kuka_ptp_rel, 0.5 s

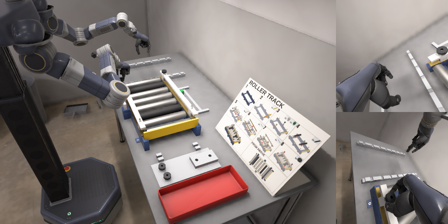R joints 11 53 -86 99 31 -70 41, 400 110 131, 0 0 -100, 71 71 0, 14, tips 15 27 124, 16 67 125, 6 45 63, -10 42 56, -22 42 51. L joints 51 59 -66 86 36 -77 32, 593 299 192, -1 0 -100, -98 -17 1, 32, tips 15 -14 124, 15 -79 125, 6 -43 74, -10 -40 66, -22 -39 59. Torso joints 640. Base. Camera 233 -1084 794, 28 74 -61, 93 -36 -1

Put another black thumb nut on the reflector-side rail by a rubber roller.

R: PTP_REL {A1 -0.08, A2 0.11, A3 0.12, A4 0.08, A5 0.11, A6 -0.16, A7 0.03}
R: GRIP(24.8)
R: SET_thumb({thumb_x -0.7, thumb_y -15.2, thumb_z 1.6})
R: SET_index({index_x -0.7, index_y 15.3, index_z 1.6})
R: SET_middle({middle_x 0.0, middle_y 0.3, middle_z 2.8})
R: SET_ring({ring_x 0.1, ring_y -0.1, ring_z 1.7})
L: GRIP(32.2)
